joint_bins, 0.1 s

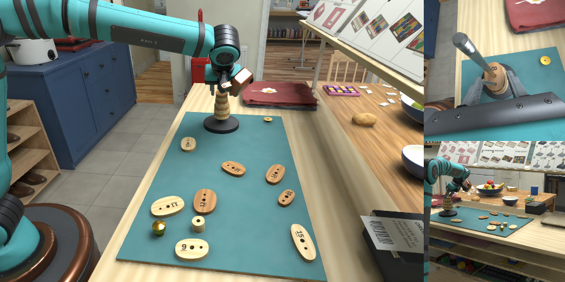R joints -10 14 88 38 71 94, 797 267 149, 4 60 -80, 100 -8 0, 53. Camera 717 -580 461, 5 85 -52, 100 -5 0

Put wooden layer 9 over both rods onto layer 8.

135 129 127 127 139 114 122
